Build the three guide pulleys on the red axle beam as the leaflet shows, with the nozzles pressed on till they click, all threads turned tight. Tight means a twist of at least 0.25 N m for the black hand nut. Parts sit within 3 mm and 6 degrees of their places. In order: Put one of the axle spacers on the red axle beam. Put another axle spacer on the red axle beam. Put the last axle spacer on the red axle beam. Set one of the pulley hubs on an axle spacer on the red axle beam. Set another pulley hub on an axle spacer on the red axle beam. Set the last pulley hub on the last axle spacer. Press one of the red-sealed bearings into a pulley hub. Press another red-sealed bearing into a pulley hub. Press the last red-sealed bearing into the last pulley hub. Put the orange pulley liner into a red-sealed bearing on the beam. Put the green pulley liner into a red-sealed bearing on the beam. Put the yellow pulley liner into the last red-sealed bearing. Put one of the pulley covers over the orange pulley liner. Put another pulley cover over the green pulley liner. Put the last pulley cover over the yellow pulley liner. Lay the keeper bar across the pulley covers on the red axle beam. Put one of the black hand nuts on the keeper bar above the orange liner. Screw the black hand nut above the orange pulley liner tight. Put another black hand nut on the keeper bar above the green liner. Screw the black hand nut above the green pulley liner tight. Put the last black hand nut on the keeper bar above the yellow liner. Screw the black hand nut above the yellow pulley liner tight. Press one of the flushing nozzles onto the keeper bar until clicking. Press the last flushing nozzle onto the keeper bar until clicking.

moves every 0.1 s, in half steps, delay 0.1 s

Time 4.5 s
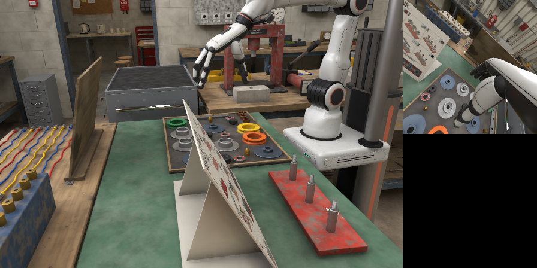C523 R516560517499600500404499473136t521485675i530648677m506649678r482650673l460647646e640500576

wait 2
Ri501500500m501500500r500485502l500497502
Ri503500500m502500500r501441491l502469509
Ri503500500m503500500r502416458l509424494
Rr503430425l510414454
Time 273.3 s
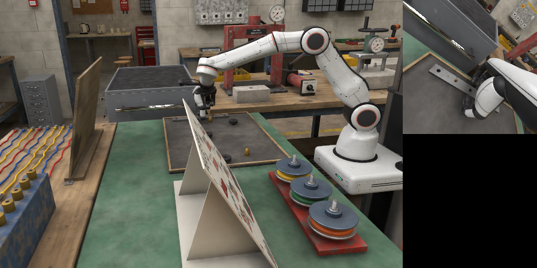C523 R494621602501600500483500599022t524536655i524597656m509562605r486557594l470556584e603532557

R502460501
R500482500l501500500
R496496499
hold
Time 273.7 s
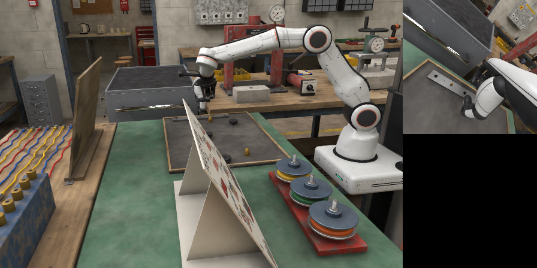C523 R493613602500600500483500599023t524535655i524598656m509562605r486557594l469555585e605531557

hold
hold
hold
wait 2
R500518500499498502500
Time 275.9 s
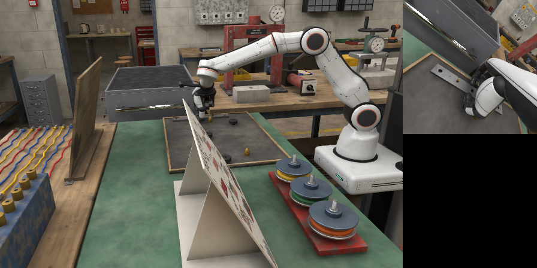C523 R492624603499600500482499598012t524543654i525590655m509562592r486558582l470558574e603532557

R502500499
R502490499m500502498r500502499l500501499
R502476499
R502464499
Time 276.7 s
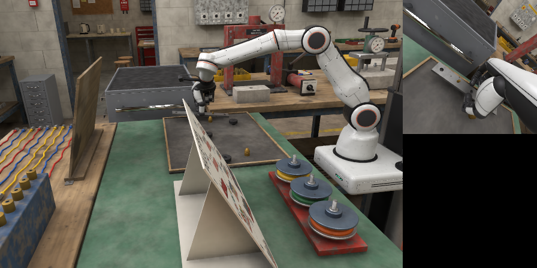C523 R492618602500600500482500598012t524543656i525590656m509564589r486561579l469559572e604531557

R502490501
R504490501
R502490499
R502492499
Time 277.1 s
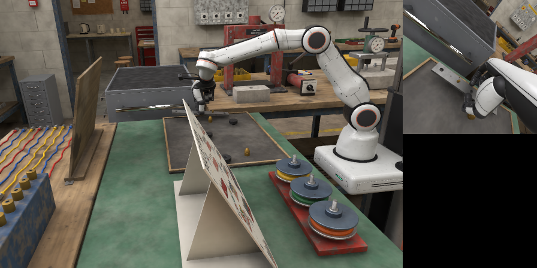C523 R492616603500600500482500598012t525543656i525590656m509564589r486562579l469559572e604531557

hold
hold
R502504501
R502514501
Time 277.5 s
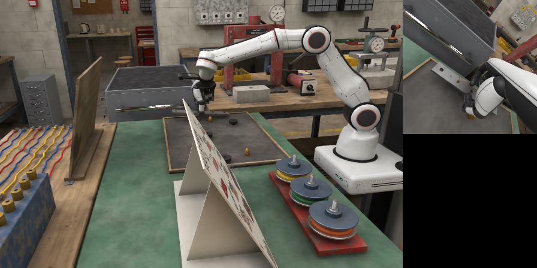C523 R492616603500600500482500598012t525543656i525590656m509564589r486562579l469559572e604531557

R502520499
R502518499
R502516501
R504514501
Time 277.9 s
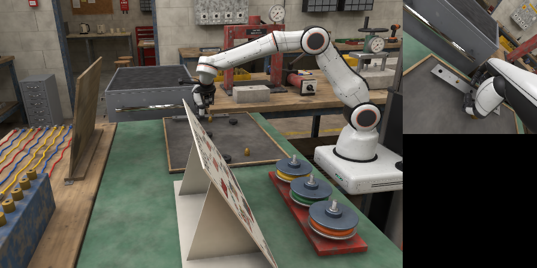C523 R492622602500600500482500598012t525543656i525590656m509564589r486562579l469559572e603532557

R502508501
hold
Ri504480490
hold
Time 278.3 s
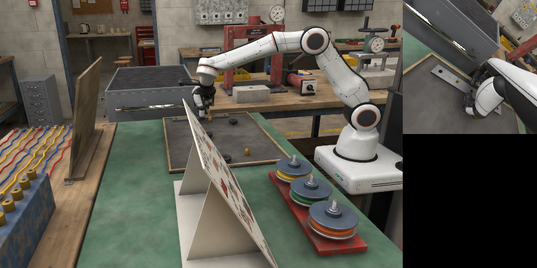C523 R492623602499600500482500598012t524543655i525590657m509564589r486562579l469559572e603532557

R502494501500500500500
hold
hold
hold
R502494501
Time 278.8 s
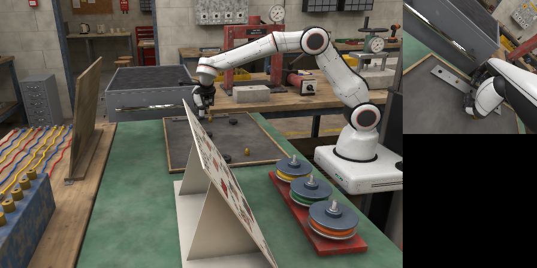C523 R492623603500600499482501598012t525543655i525590657m509564589r486562579l469559572e603532557

hold
hold
hold
hold
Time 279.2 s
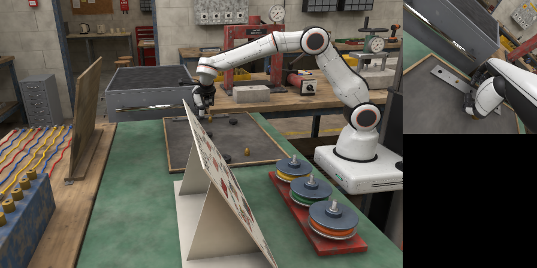C523 R492622603500600499482501598012t525543656i525589657m509564589r486562579l469559572e603532557

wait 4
R502498501t501511495i502489494
Rt500501500i500499500
Rt500499500i500501500
Rt500498500i500502500
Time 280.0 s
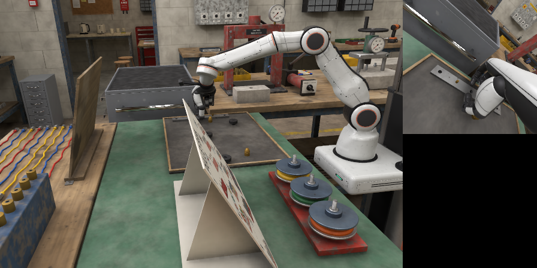C523 R492622603499600499482500598013t525543656i525590657m509564589r486562579l469559572e603532557

Rt500497500i500503500
Rt499495500i499505500m500499504r500499502l500499502
Rt499495499i499506499m500498509r500500505l501496504
Rm500497511r500498506l500499506
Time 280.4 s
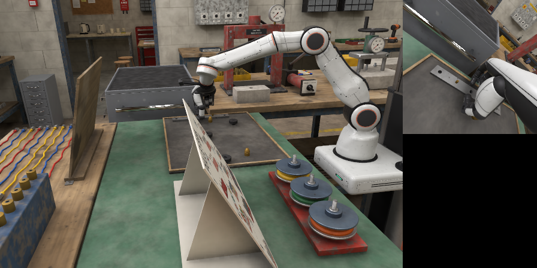C523 R492622603499600500482500598018t524539656i525594657m509563591r486561581l469558573e603532557

Rm500499510r500497510l501499504
Rm500500507l500501505
R502502499r500498506
R502506499i500499500m500500502l500500504
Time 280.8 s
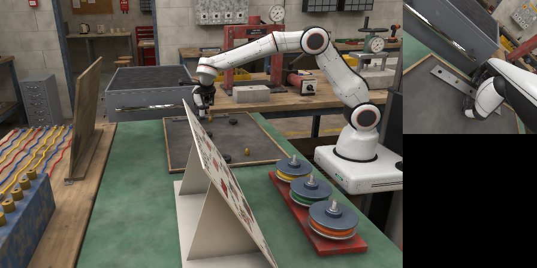C523 R492622603500600500482500598022t524536655i524597656m509561604r486558591l469557580e603532557

R502498499502498499500m500500501r500500502
R502472499
R490450497500500500500t500499500i500501500l501499501
R466440495l501499501
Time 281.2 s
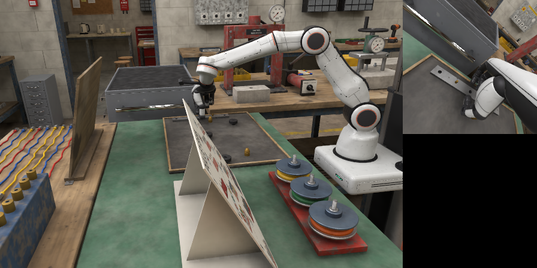C523 R492619603500600501481499598021t524536655i524596656m509561605r486557593l469557583e603532557

R447452489l501499501
R437476486
R441496487l500500501
R459508490
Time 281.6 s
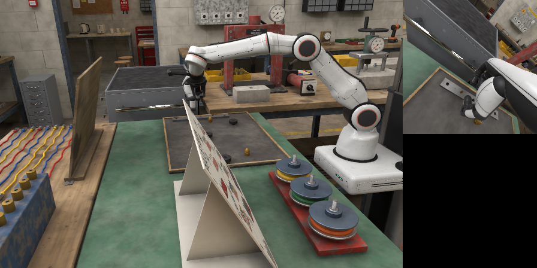C523 R481611600501600500481500598023t524535655i524598656m509561605r486557594l470556584e596538557

R477510493
R490510497
R496506499
hold
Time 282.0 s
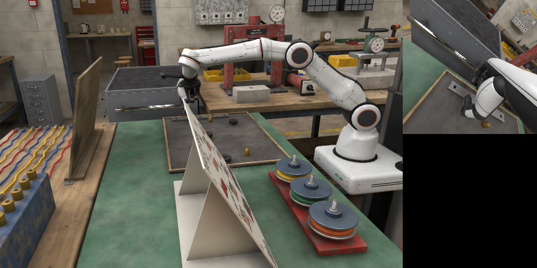C523 R476614599501600500481500598023t524535655i524598656m509561605r486557594l469556585e590544557

hold
hold
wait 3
R501518502
R503536505499502502500
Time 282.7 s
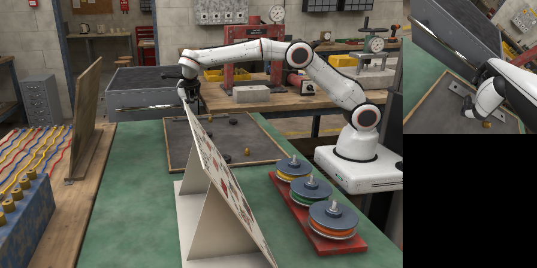C523 R475614599500600500481500598023t524535655i524598656m509561605r486557594l469556585e590544557

R503546503
R502538501t501504500i500498500
R502530501500500500500t500503500
R502520501t501509498i501493498m500500497r500500497l501500497
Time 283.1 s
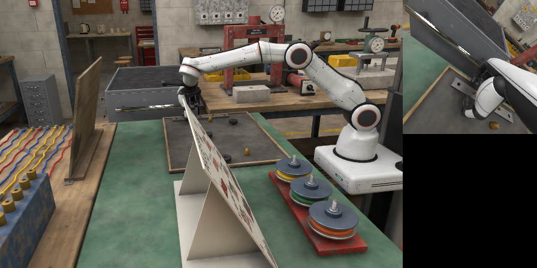C523 R475623600500600500482500598022t524536655i524597656m509561605r486557594l469556585e589545557

R502518499t500510497i501491498m500500495r500500496l501501496
Rt501514495i502488496r500500496
Rt502515495i502488496m500500495r500500496l501501496
Rm500500496r500500496
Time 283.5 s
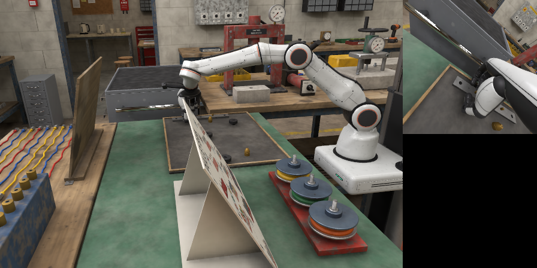C523 R475624600499600501482499598012t524542653i525591653m509561600r486557590l470557581e589546557

Rt502516494i502486495m500500496r499500496l500501497
Rt502516494i503485495m500500496r499501496l500501497
Rm500500496r500501496l500501497
Rm500500496r500501496l500501497
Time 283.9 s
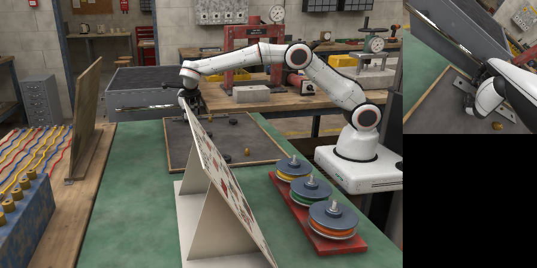C523 R475624600499600501482499598012t524543654i525591654m509562595r486558585l470558577e589546557

Rm500501496r500501496l500501497
R502510501
R496496499499500498500m500502498r499502498
R487484496
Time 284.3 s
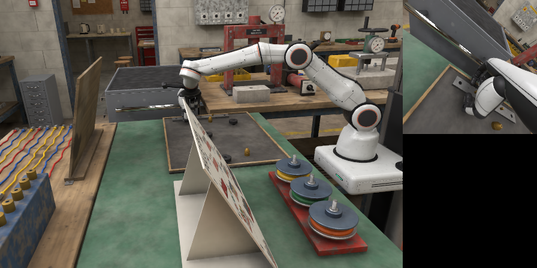C523 R475624600499600501482499598012t525543654i526591654m509562590r486559581l469559573e589545557

R469482493499498498500t502519492i502483493r499502499l500500499
R457484492
R451492490
R451496490t502519491i503482491
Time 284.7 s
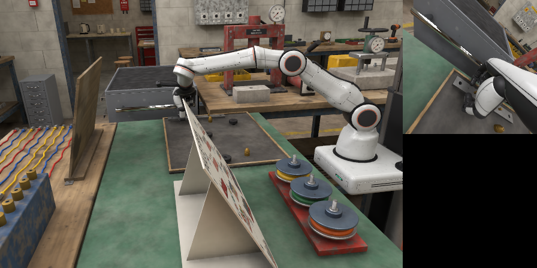C523 R469622599501600500482500598012t524543655i525590656m509564589r485560579l468559572e583553557

R457492492
R469492493
R482494497e466606501
Re479574500
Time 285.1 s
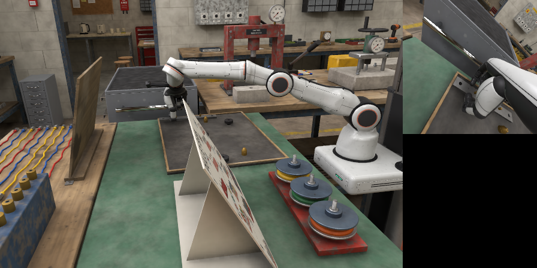C523 R460622597501600500481501598012t524543655i525590656m509564589r485561579l468559572e572574557

R502498499
hold
R504496499
R504498501t502516493i503485493
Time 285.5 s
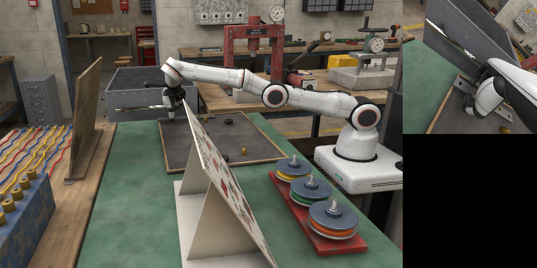C523 R459622597501600500481500598012t524543655i525590656m509564589r485561579l468559572e570583557

R504498501499502502500t501506498i501494498e508470500
Rt500499500i500501500e517440499
R506498500
R504496499t500498500i500502500
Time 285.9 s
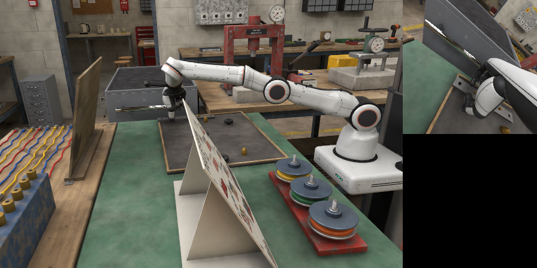C523 R459622597500600499482500598013t524543655i525591656m509564589r485561579l468559572e571578557

R502480499t499497500i499503500
R504472499t499494500i499505500m500500502r500499501l500499501
R506480500500500500500m500499508r500500505l501498505
R504494499500500500500t500497500m500499508r500498505l501498504
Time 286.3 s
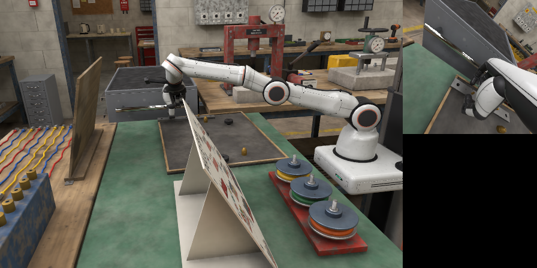C523 R459618597499600500482500598020t523538655i524595656m509564590r485560580l468559573e571580557

Rm500500509r500498509l501498508
Rm500499508r500499506l501499505
Rm500499507r500500505l501500504
R510490503r500500503l501500502e513456499
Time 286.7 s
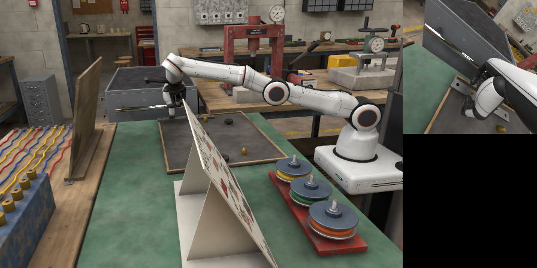C523 R459618597500600500482500598021t523536655i524597656m509562602r485558589l469556581e570580557

R518484503r500500503l501500502
R526476505502500501500m500500501l500500502
R532476505r500499502l500500502
R541472508l501499502
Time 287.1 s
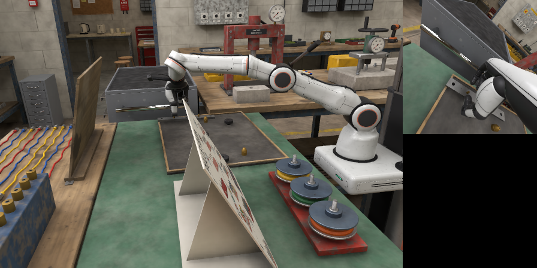C523 R463615597500600500482500598021t523537655i524597656m509562605r486558592l469556583e575567557

R551470510l501499501
R557474512
R551482510
R541486508
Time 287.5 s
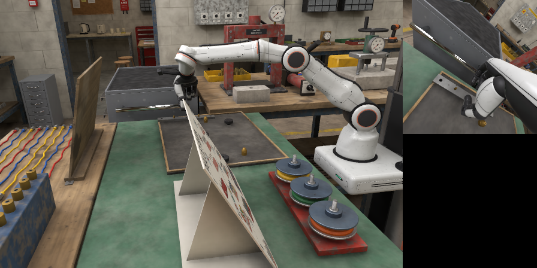C523 R473610600499600500482500598021t523537655i524597656m509562605r486557594l470555585e587548557

R526492505
hold
hold
hold
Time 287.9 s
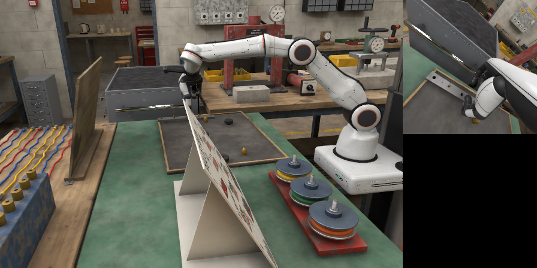C523 R478609601499600500482500598021t523537655i524597656m509562605r486557594l470555585e592542557

hold
Rt500498503i500503505m500500503
Rt501488513i498516516m499501519
Rt500471521i501535521m498523551
Rt502456517i508539515m499569566
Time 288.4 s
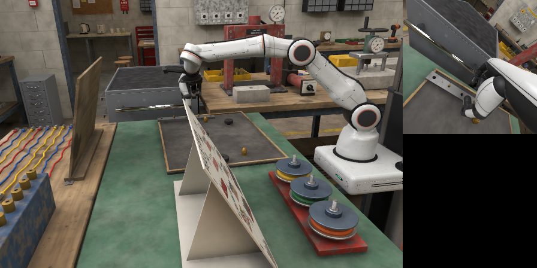C523 R478609601500600500482500598028t524533660i523603664m509561612r486557594l470555585e592542557

Rt500463507i507529504m500582548
Rt498479499i508515499m502562518
Rt497492498i505508499m502527501
hold
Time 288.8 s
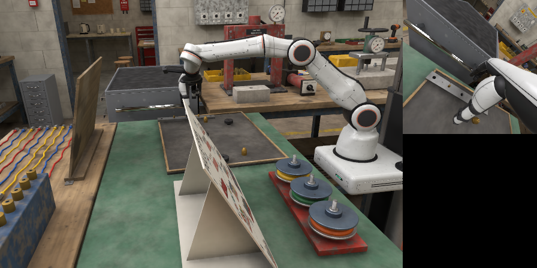C523 R477609601500600500482500598134t524487676i530645678m508641679r486557594l470555585e592542557

Rt499501500i501497501m500500499
Rt499508501i500490501m500493500
Rt499513501i500488500m500488500
Rt500514500i500491499m500488500
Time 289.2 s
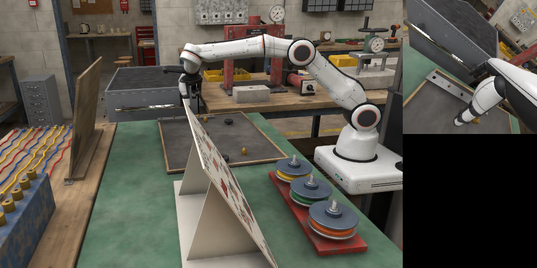C523 R478609601500600500482500598135t522488676i534643679m509646678r486557594l470555585e592542557

Rt500512500i500491499m500488500
Rt500512500i500489500m500488500
Rt500514500i500487500m500488500
Rt500513500i500487500m500488500
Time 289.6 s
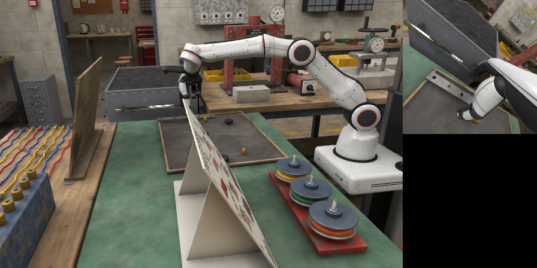C523 R478609601500600500482500598103t521505677i534628678m509630678r486557594l470555585e592542557

Rt500511500i500488500m500488500
Rt500510500i500488500m500488500
Rt500509500i500488500m500488500
Rt500509500i500488500m500488500
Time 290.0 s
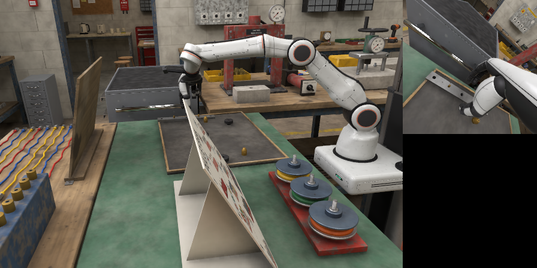C523 R478609601500600500482500598072t521520677i534612678m509614678r486557594l470555585e592542557

Rt500509500i500489500m500488500
Rt500509500i500495500m500495500
Rt500502500i500497500m500495500
Rt500503500
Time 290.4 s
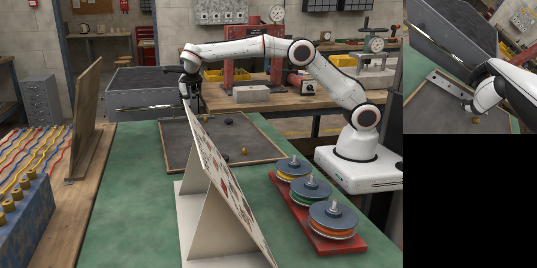C523 R478609601500600500482500598046t521531677i534599678m509600678r486557594l470555585e592542557

Rt500502499i500498499m500497499
Rt499500500i500499500m500499500
Rt500502500m500499500
Rt501510499i499496500m500495499r500500497l500501498
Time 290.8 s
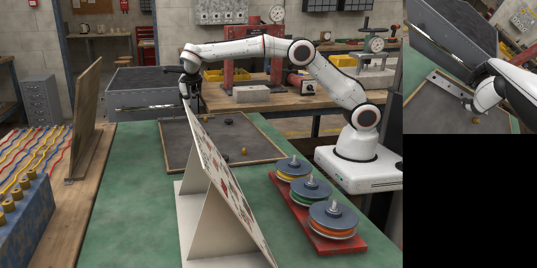C523 R478609601500600500482500598042t521534676i534597678m509597678r486557594l470555585e592542557

Rt500502500i500501500m500501500r501500500l501500500
Rm500502500r500500501l500500501
hold
hold
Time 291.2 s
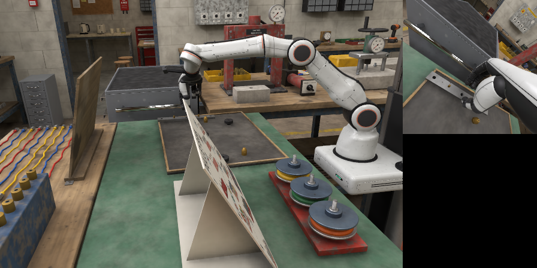C523 R478609601500600500482500598040t521537676i533598678m509597678r486557594l470555585e592542557

R501510496
R502526494
R502538494
R503538497t500501500m500499500
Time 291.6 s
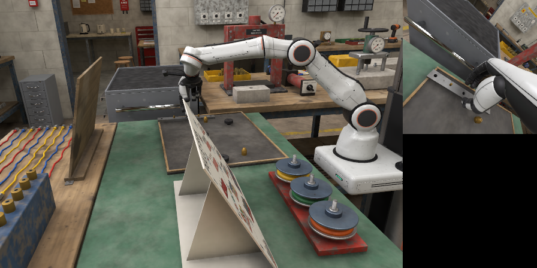C523 R477613600500600500482500598041t521536676i534598678m509598678r486557594l469555585e591542557

R502530499m501500500
R502520501t501509498i500496499m500496499r500500498l501500498
R502508501t500502500i500497500m500497500r501500500l501500500
R502504501t501505499i500498500m500498499r500500499l501500499
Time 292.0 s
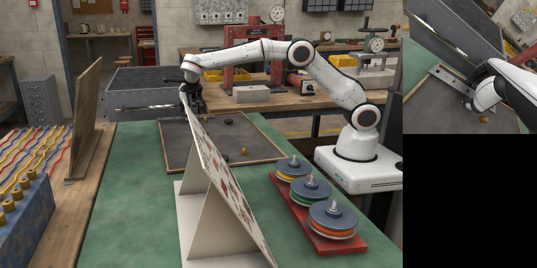C523 R477619600500600500482500598035t522539676i534596677m509596677r486557593l470555584e591543557

Rt501515497i499494499m500494498r500501497l500501497
Rt502526492i498488497m499488496r500500496l501500496
Rt502525492i498488497m499488496r500500496l501501496
Rt503526492i499487497m499486496r500500496l501501496
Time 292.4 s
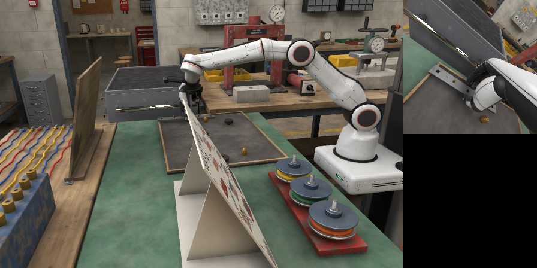C523 R477619600499600500482500598027t522545675i533593677m509593677r486557590l470556581e591543557

Rr500500496
Ri499486496r500501496l500501497
Rm500486495r500501496l500501497
hold
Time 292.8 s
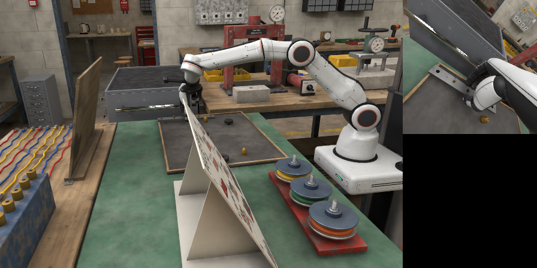C523 R477619600499600500482500598026t522545675i533593677m509593677r486558585l470557577e591543557

R502500501t502526491r499501496l500501497
R502496501
R502488499
R502474499i498487496r500502498l500501499
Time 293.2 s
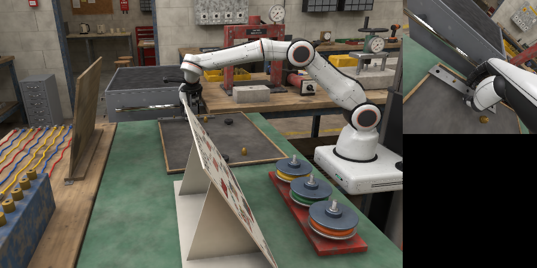C523 R477618600500600500482500598026t522545675i534593677m509593677r486559581l469559573e591543557

R502462501
R502458501
R502474499t501510497i499493499m499493499r499501499
R501484498i500494499
